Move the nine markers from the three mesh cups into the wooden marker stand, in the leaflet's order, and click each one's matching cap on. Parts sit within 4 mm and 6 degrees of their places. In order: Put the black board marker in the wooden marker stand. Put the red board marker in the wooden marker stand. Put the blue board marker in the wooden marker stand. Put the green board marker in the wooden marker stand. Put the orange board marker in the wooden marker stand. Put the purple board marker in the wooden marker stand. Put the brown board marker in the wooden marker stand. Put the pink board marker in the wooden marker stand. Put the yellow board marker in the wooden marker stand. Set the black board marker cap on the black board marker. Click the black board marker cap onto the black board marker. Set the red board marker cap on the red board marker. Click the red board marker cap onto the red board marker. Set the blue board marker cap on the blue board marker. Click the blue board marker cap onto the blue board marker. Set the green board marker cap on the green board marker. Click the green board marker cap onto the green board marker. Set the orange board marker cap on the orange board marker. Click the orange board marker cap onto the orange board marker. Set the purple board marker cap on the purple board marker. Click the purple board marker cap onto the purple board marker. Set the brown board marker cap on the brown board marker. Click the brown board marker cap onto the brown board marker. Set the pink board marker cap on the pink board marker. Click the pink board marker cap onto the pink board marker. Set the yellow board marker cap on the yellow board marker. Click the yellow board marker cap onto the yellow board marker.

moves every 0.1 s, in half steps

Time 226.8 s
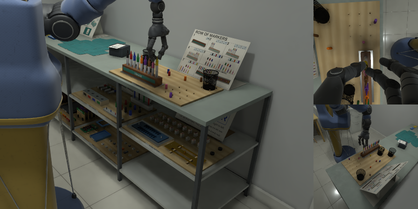C526 R505622653505600496420502440015t500490677i515545678m485509677e515482561

R498524496
R500524497
R498522499
R498516499
R497506498
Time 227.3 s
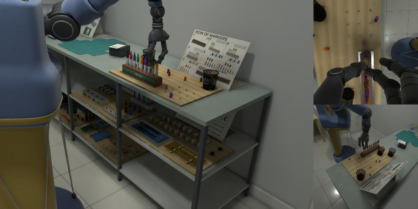C526 R506629653505600496420502440015t500490677i515545678m485509677e518486564

Rt500501498m500499500
Rt500499498
R498500499t500499499
R498500499t500498499m500503500
Rt500498499
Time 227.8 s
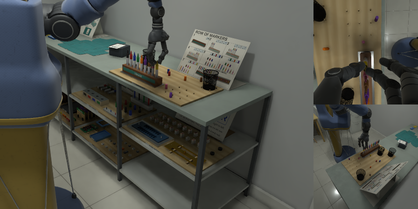C526 R506629653505600496420502440017t500488676i515545678m485509677e518486564

Rt500498499
Rt500497500m500503500
Rt500495501
Rt500494501m500503500
Rt500494501m500504500
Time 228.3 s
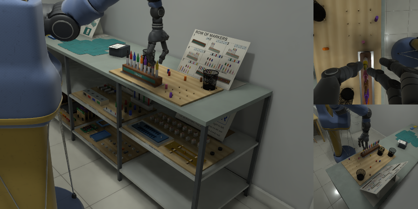C526 R505629653505600496420502440026t500481676i515545678m485514677e518486564

Rt500496501m500504501
Rm500504501
Rm500505501
hold
hold
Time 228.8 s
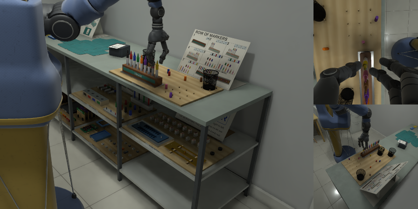C526 R505629653505600496420502440031t500478676i515545678m485520678e518486564

R496474502500506500500t500497500i500492500m500504500
R494450505501514498500i500488500
R487428517501524498500t500497500i500488500
R481422528503532500500i500488500e482474504
R476430544503536500500
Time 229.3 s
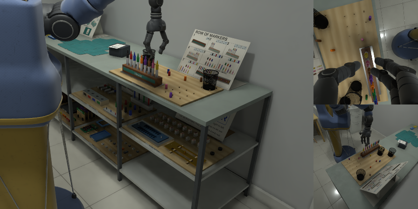C526 R503614658506600497410504457029t500475677i515531678m485524678e514480562

R471446554502536501500t500503499i500500499m500498499
R471462561502536501500t500500501i500497500m500500501
R472474562503538500500t500501500i500498500m500499500
R469484560503538500500t500504498i500495499m500497499
R469490560503536500500t500499500i500496500m500501500
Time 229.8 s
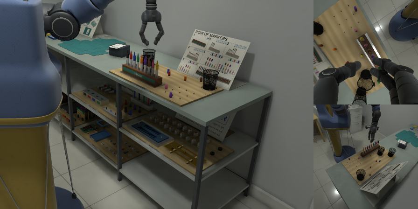C526 R495607674504600497401504490023t500478676i515526677m485522678e514480575

R470494558503536500500m500501500
R472498556504538501500i500498501e506514555
R473502555504538501500
R474504553504536501500
R474506553503536500500
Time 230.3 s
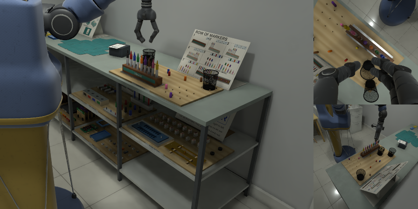C526 R488607688503600498402504521026t500475677i515524678m485523678e514482591

R474508553503536500500
R472510552504538501500
R474512550504538501500
R476514550504536501500
R475518552503536500500
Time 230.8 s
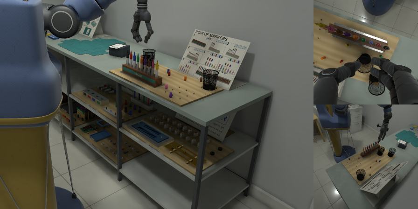C526 R481612704503600498417503556026t500475677i515524678m485523678e512485607

R474522550503538500500
R475528549504538501500
R476532547504536501500
R477538546503536502500
R479546544503536502500
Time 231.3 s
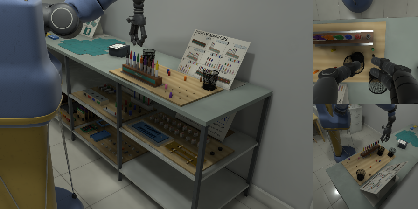C526 R474621718501600499442502581026t500475677i515524678m485523678e510489623

R479554540504536501500
R483564535503538500500
R484572528502536501500
R490576520504532501500
R493574512504528501500
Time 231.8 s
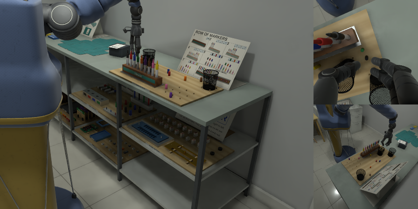C526 R471640726501600499471501596026t500475677i515524678m485523678e508499637

R495558504504520501500
R496540499502512501500
R497516498
hold
R500496497503500500500
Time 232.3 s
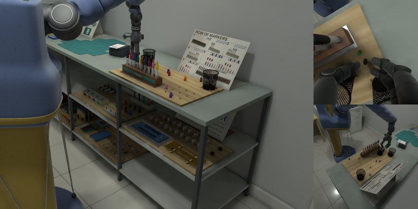C526 R470648726500600500478500598026t500475677i515524678m485523678e509505641

hold
hold
R497512498
R497528498
R498534496
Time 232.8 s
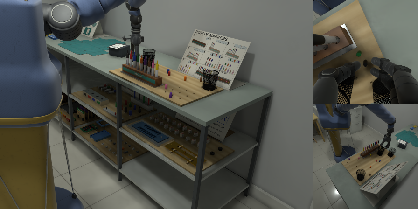C526 R470651726500600500479500598026t500475677i515524678m485523678e510506642

R498530496
R498524496
R498518496500500500500
R498510499
hold
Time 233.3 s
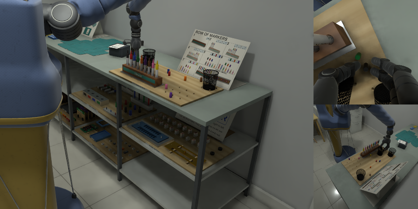C526 R470658726500600500479500598026t500475677i515524678m485523678e510509644

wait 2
Rt500504501m500497501
hold
Rt500505501m500497501
Rt500506500m500495500
Rt500507499m500495499
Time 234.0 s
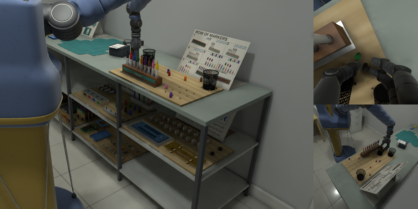C526 R470658726500600500479500598019t500480678i515524678m485520679e510509644

Rm500494499
Rm500494499
Rm500495499
Rt500503499m500494499
Rt500504499m500494498
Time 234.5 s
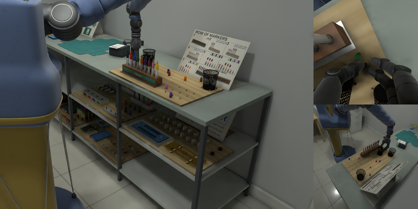C526 R470658726500600500479500598012t500485677i515524678m485515678e510509644

Rt500505498m500493498
Rt500506498m500492497
R498494496t500506497
R497478498500498500500t500506497
R498458499500496500500
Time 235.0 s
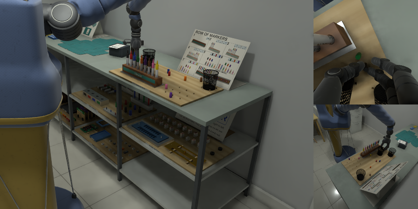C526 R470657726500600500478500598010t500486676i515524678m485514678e510509644

R498436499500488500500
R498420496500480500500
R497406498500470500500e487450475
R498400499498464499500
R497404498498462499500
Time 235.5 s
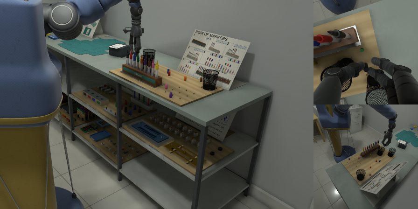C526 R470636726500600501458499591010t500486676i515524678m485514678e508497636

R497410498500462500500
R498416493498462499500
R496420492498462499500
R493424489498462499500
R491426485500462500500
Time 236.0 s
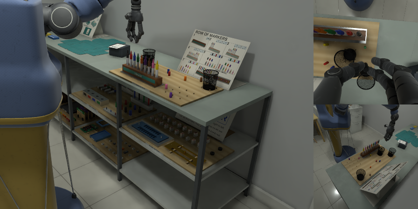C526 R470616725500600501431499573010t500486676i515524678m485514678e504484627

R491428483500462500500
R490430480498462499500
R487432477498462499500
R484436475497462500500
R485436471498462499500
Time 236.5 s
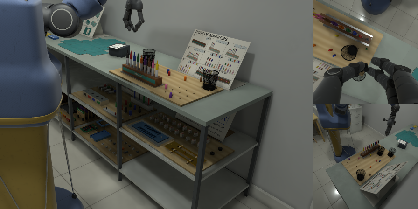C526 R467597719500600501409500541010t500486676i515524678m485514678e500474618

R485438468500462500500
R483440464500462500500e504492465
R479444461498462499500e512500469
R479456458497466500500
R477472457497468500500
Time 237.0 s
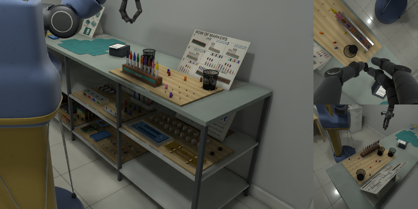C526 R463582710500600501400500507010t500486676i515524678m485514678e500470607

R478504463498470499500
R482532471500470500500
R490560480499466502500
R496576489499464502500
R496586495500462500500
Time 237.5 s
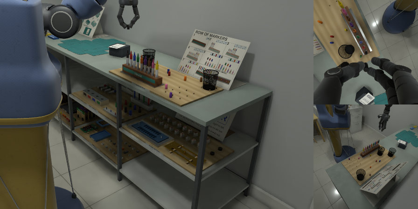C526 R460593704500600500403500477010t500486676i515524678m485514678e503473606

R498590496500462500500
R496588495500466500500
R498582496503474500500
R498562496503482500500
R498540496502490501500
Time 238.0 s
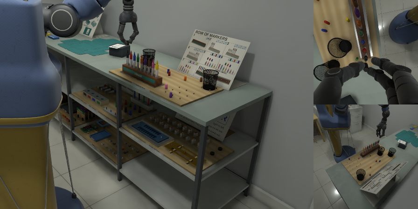C526 R460616703500600500413500451010t500486676i515524678m485514678e507481615

R497516498
R498502499
R498496499501500498500
hold
hold
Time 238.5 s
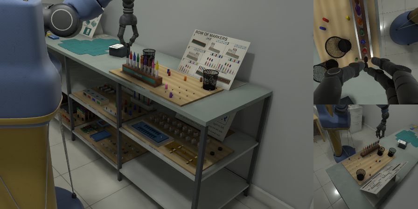C526 R460618703500600501414501450010t500486676i515524678m485514678e507482616

R498500499502500504500
R500504497501500508500
R501508496501500508500
R501510496501500508500
R500514497
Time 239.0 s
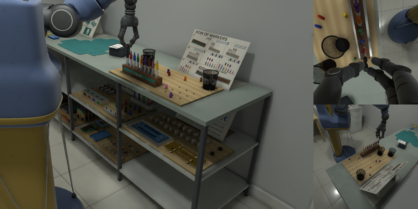C526 R460620703494600501414496449010t500486676i515524678m485514678e512487614

R498516499
R498520499
R498522499
R500514497
hold
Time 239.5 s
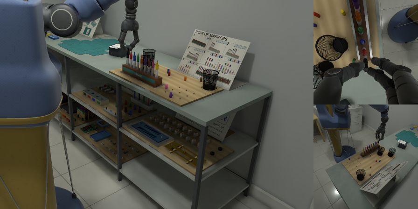C526 R460626703494600501414495449010t500486676i515524678m485514678e513490616

hold
R497496498
Rt500500501m500496499
Rt500500501m500498500
Rt500499500i500501500m500501500
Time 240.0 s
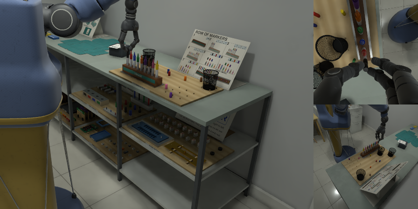C526 R460626703494600501414495449011t500485677i515524678m485514679e513490616

Rt500499499i500503500m500502500
Rt500498499i500504500m500503500
Rt500497499m500503499
Ri500501500
Rt500496500i500497500m500505500
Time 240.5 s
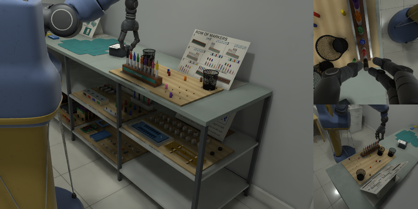C526 R460626703494600501414495449017t500482676i515527678m485517678e513490616

R497496498t500496500i500494500m500504500
R497484498
R497470498m500501500
R494466498499500492500
R491470495498500486500
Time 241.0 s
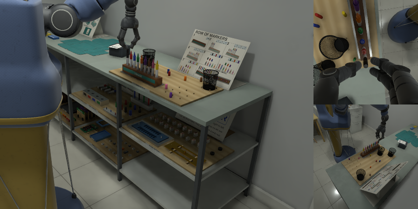C526 R460622703495600501414497449021t500478676i515521678m485521678e511486615

R490482497497500490500
R494492498498500496500
hold
hold
Rt500503501i500495500m500495500
